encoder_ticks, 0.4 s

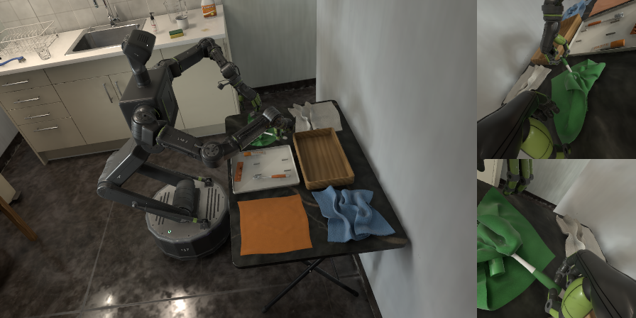R joints 70 26 -61 67 81 -66 -27, 609 -92 28, 0 0 -100, 50 86 0, 4, tips 20 31 109, 19 54 110, 6 45 62, -10 43 56, -22 42 51. L joints 94 49 -96 119 66 -58 45, 462 109 67, -1 0 -100, -84 55 1, 55, tips 15 -13 124, 21 -83 125, 4 -82 125, -12 -82 121, -27 -82 109. Torso joints 259. Base. Camera 547 -1335 1029, -10 74 -66, 99 0 -15
2842,2340,1351,2814,2975,1292,1740,4,20,31,109,19,54,110,6,45,62,-10,43,56,-22,42,51,3113,2606,955,3402,2795,1393,2556,55,15,-13,124,21,-83,125,4,-82,125,-12,-82,121,-27,-82,109,259,0,0,2048

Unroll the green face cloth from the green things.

2841,2340,1351,2816,2974,1293,1740,0,18,38,103,21,44,104,6,45,62,-10,43,56,-22,42,51,3152,2450,969,3338,2761,1276,2764,56,15,-12,124,21,-83,125,4,-83,125,-12,-83,121,-27,-85,109,260,0,0,2048
